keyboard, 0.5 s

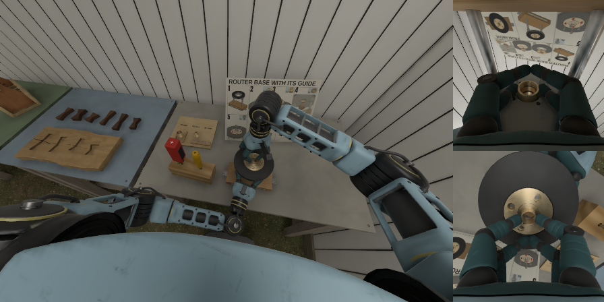R 98 483 295, 0 100 0, -97 0 -26, 16, tips 18 -16 131, 19 16 131, -19 6 127, -19 -6 128. L 102 540 272, 38 -11 92, -92 0 38, 0, tips 18 10 127, 19 -4 125, -19 -24 131, -19 23 131. Base. Head 10 57. Camera 652, 0 84 54, 100 0 0

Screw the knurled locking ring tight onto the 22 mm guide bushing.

R> d4 f6 e12 x15
